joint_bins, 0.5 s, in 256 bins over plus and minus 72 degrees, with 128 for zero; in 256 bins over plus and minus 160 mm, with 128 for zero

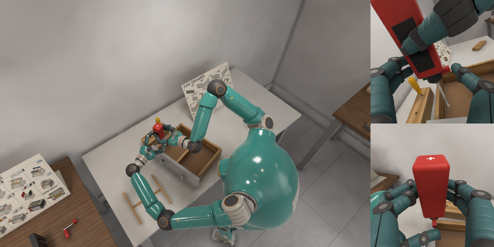R joints 147 30 -116 117 -130 89 45, 548 -11 344, 96 -17 -23, -17 -99 1, 35, tips 0 -26 144, 12 26 146, -12 26 146. L joints 71 40 -36 72 144 -66 -12, 547 -8 294, -16 -99 0, -89 15 -42, 66, tips 0 42 145, 12 -42 147, -12 -41 147. Torso joints 450. Base. Camera 114 602 1403, 25 -55 -80, -92 -39 -2

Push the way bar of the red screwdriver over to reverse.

128 128 128 128 128 128 128 41 128 128 128 128 128 128 128 128 128 128 126 131 127 125 126 130 101 128 119 127 128 134 127 128 135 127 128 128 128 128
